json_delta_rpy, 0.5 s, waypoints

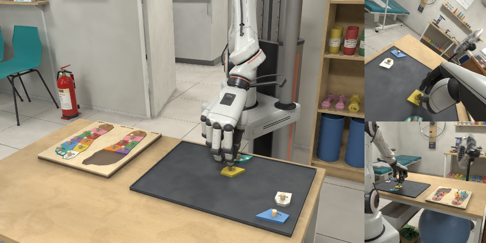R 489 403 61, 1 0 -100, 95 31 1, 16, tips 21 48 177, 34 85 178, 9 85 178, -14 57 93, -30 56 84. Camera 1140 1083 588, -53 -74 -40, -80 60 -4

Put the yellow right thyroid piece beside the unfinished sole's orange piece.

{"arm": {"position": {"x": -0.3, "y": 1.1, "z": -11.5}, "rotation": {"roll": 0.3, "pitch": 0.1, "yaw": 0.1}, "grip": 0.11, "thumb": {"thumb_x": 0.1, "thumb_y": 1.5, "thumb_z": 0.0}, "index": {"index_x": 0.0, "index_y": -1.5, "index_z": 0.0}, "middle": {"middle_x": 0.0, "middle_y": -1.0, "middle_z": 0.0}, "ring": {"ring_x": -0.1, "ring_y": 0.1, "ring_z": -0.8}, "little": {"little_x": 0.2, "little_y": 0.0, "little_z": -0.2}}}
